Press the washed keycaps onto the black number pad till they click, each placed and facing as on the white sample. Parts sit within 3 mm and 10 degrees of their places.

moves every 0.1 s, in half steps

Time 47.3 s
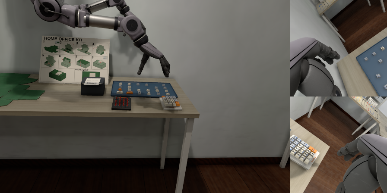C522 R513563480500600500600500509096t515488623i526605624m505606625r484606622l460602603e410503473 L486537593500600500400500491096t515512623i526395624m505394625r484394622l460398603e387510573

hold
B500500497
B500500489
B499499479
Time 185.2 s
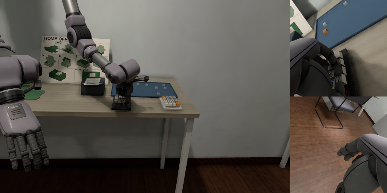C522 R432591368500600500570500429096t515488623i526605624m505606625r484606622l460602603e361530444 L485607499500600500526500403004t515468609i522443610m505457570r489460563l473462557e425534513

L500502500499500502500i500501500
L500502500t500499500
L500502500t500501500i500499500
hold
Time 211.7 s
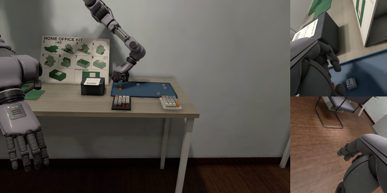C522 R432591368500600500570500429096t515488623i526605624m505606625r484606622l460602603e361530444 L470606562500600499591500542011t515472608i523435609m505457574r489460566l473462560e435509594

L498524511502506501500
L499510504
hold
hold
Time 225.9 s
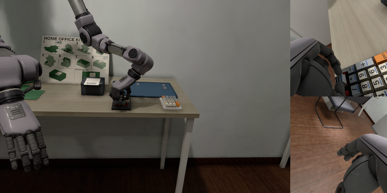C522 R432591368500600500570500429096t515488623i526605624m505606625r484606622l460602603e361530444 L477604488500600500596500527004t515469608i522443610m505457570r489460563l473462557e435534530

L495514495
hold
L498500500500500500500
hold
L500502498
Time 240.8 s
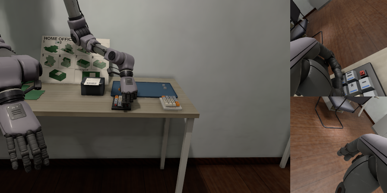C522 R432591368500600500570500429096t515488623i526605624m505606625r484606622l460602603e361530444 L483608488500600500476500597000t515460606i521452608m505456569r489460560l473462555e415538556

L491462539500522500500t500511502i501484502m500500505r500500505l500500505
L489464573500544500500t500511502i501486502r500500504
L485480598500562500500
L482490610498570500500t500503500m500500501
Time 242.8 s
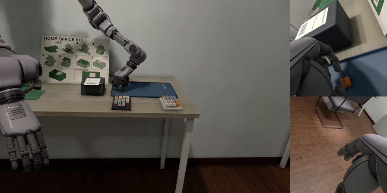C522 R432591368500600500570500429096t515488623i526605624m505606625r484606622l460602603e361530444 L471609550500600500590500544012t515472608i523435610m505456574r489460566l473462560e433518585

L500520500
L500518500t500497500i500502500
L500510500t500494500i499505500
L500506500t500495500
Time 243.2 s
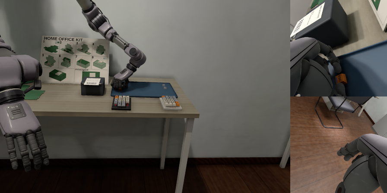C522 R432591368500600500570500429096t515488623i526605624m505606625r484606622l460602603e361530444 L471613550500600500590500544008t515469608i522437610m505456574r489460566l473462560e433521582

Li499505500
Li499505500
Lt500503500i500501499
Lt500501499i500501498m500500499r500500499l500500499
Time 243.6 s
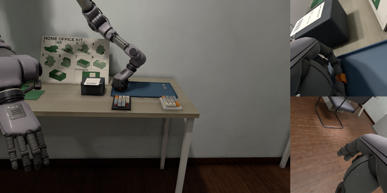C522 R432591368500600500570500429096t515488623i526605624m505606625r484606622l460602603e361530444 L471613550500600500590500544004t515468609i522442610m505456574r489460566l473462560e433521582

Lt501498499i500502499m500500498r500500498l500500498
Li500503500m500500497r500500497
Lt500498500l500500498
Lm500500498
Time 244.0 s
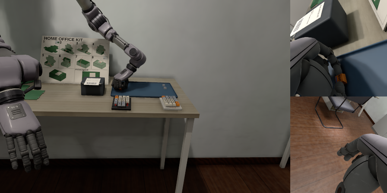C522 R432591368500600500570500429096t515488623i526605624m505606625r484606622l460602603e361530444 L471613550500600500590500544004t516468608i522442610m505456571r489460563l473462557e433521582

L500496500i500502499
L501476498500494500500
L504456491500486500500
L508450475500464500500
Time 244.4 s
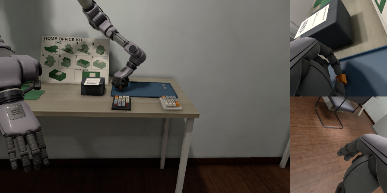C522 R432591368500600500570500429096t515488623i526605624m505606625r484606622l460602603e361530444 L471608549500600500588500548004t515468608i522442610m505456570r489460563l473462557e433517586

L510458458500442500500
L512472448498430500500
L511486446498428500500
L513494445498424500500
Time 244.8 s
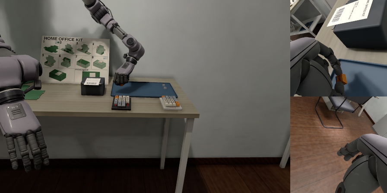C522 R432591368500600500570500429096t515488623i526605624m505606625r484606622l460602603e361530444 L474602540500600501559499581004t515468608i522442610m505456570r489460563l473462557e434510594

L513498445498424499500
L514500447500424498500
L511502446500424498500
L511502446498426499500
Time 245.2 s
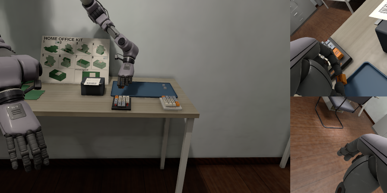C522 R432591368500600500570500429096t515488623i526605624m505606625r484606622l460602603e361530444 L477602529500600501509499600004t515468608i522442610m505456570r489460563l473462557e428511596

L513500445498424499500
L513500443500424498500
L513500443500426498500
L513500443500424498500
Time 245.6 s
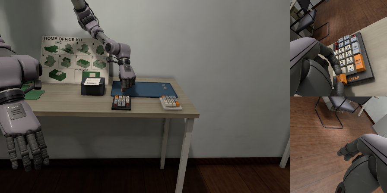C522 R432591368500600500570500429096t515488623i526605624m505606625r484606622l460602603e361530444 L479602518499600500458499591004t515468608i522442610m505456570r489460563l473462557e414523589

L515500445500422498500
L513502443501424498500
L513502443501424498500
L513500443501424498500
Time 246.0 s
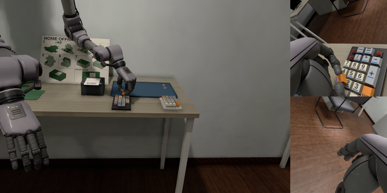C522 R432591368500600500570500429096t515488623i526605624m505606625r484606622l460602603e361530444 L482602507499600499417499556004t515468608i522443610m505456570r489460563l473462557e400535570

L513500445501424498500
L513502445501426498500
L513504445502428500500
L511506452502436500500
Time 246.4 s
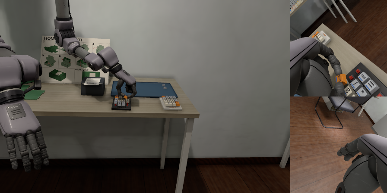C522 R432591368500600500570500429096t515488623i526605624m505606625r484606622l460602603e361530444 L485602496499600499400500507004t515468608i522443610m505456570r489460563l473462557e396541546

L509508461502448500500
L505514472502462500500
L504518483502478500500
L500514492502490500500
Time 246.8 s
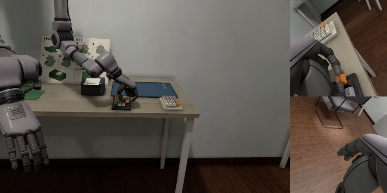C522 R432591368500600500570500429096t515488623i526605624m505606625r484606622l460602603e361530444 L487605490500600500402500478004t515468608i522443610m505456570r489460563l473462557e398542534

hold
hold
hold
L502502501500498500500
L502506501500494500500
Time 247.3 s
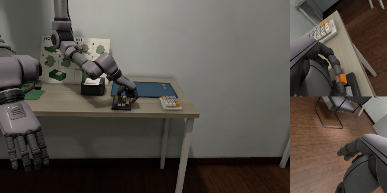C522 R432591368500600500570500429096t515488623i526605624m505606625r484606622l460602603e361530444 L486605490500600500403500477004t515468608i522442610m505456570r489460563l473462557e398542533

L502508501
L500508500
L500508500
L500506500
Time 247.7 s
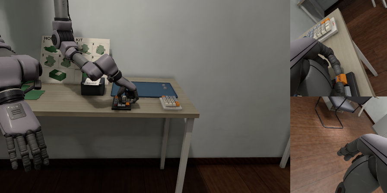C522 R432591368500600500570500429096t515488623i526605624m505606625r484606622l460602603e361530444 L487607490500600500403500474004t515468608i522442610m505456570r489460563l473462557e399542532

L500504500
hold
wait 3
L500502500500498500500
Lt501499500
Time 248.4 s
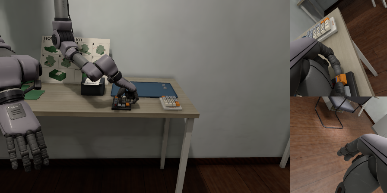C522 R432591368500600500570500429096t515488623i526605624m505606625r484606622l460602603e361530444 L487608490500600500403500474004t515468608i522442610m505456570r489460563l473462557e399542532

L500502500t500499500i500501500
L500502500t500501500i500499500
hold
Lt500502500i500499500
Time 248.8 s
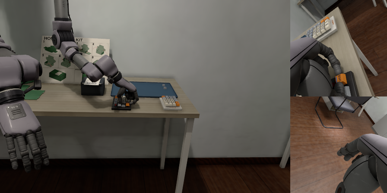C522 R432591368500600500570500429096t515488623i526605624m505606625r484606622l460602603e361530444 L487608490500600500404500474005t515469608i522442610m505456570r489460563l473462557e399542532

Lt500502500i500499500
Lt500503500i500497500
L500492500t500503500
L500486500t500503500
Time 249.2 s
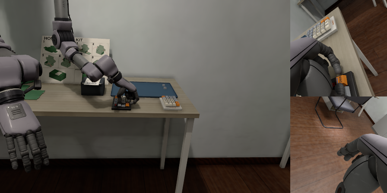C522 R432591368500600500570500429096t515488623i526605624m505606625r484606622l460602603e361530444 L487607490500600500404500474009t515471608i522439610m505456570r489460563l473462557e399542532

hold
Lt500499501i500499500m500500502r500500501l500500501
Lt500497500m500500503r500500502l500500502
Lm500500503r500500502l500500502
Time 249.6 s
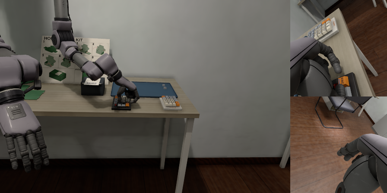C522 R432591368500600500570500429096t515488623i526605624m505606625r484606622l460602603e361530444 L487606490500600500404500474010t515472609i522438610m505456572r489460564l473462558e399542532

L500498500i500502500m500500502r500500502l500500502
Lt500496500i499506500
L498498499t500496500
Lt500496500i499506499
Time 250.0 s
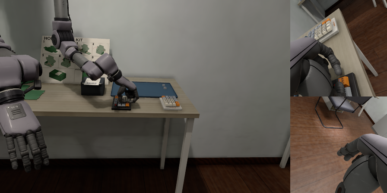C522 R432591368500600500570500429096t515488623i526605624m505606625r484606622l460602603e361530444 L487606490500600500404500474003t515468608i522443610m505456574r489460566l473462559e399542532

Lt500497500i499506499
L500502500t500497500i499505500
L500506500t500497500i499504500
L500510500t501496500
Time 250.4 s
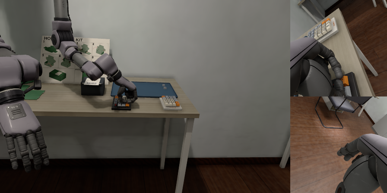C522 R432591368500600500570500429096t515488623i526605624m505606625r484606622l460602603e361530444 L486606490500600500404500474000t515464608i521449610m505456574r489460566l473462560e399542532

L500514500t500496500
L500516500t500495500
L500516500t500495500
L500520500
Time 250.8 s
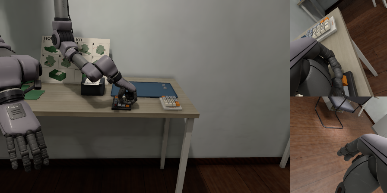C522 R432591368500600500570500429096t515488623i526605624m505606625r484606622l460602603e361530444 L487608489500600500403500474000t515460608i521450609m505456574r489460566l473462560e399542531

L499522502
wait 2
Lt501498501
hold
L497516505t501502501i500495501
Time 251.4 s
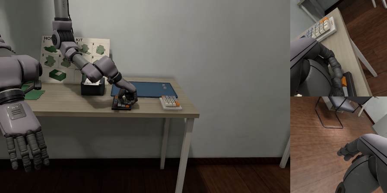C522 R432591368500600500570500429096t515488623i526605624m505606625r484606622l460602603e361530444 L487609489501600499403500474000t514460607i521450608m505456574r489460566l473462560e399542531

L497504505t501507502i501489501
L497486505t502512503i502484502
L497464503t501517504i502482501
L498452499t501515502i501492500
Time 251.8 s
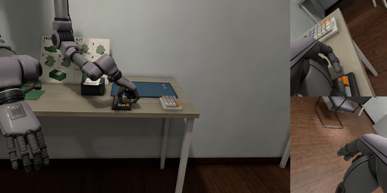C522 R432591368500600500570500429096t515488623i526605624m505606625r484606622l460602603e361530444 L487605490500600500404500474011t516471609i523434610m505456574r489460566l473462560e399542532

L500458498t499504499i500500499
L500470500t499497498i500504500
L500484500t499495499
L500494500
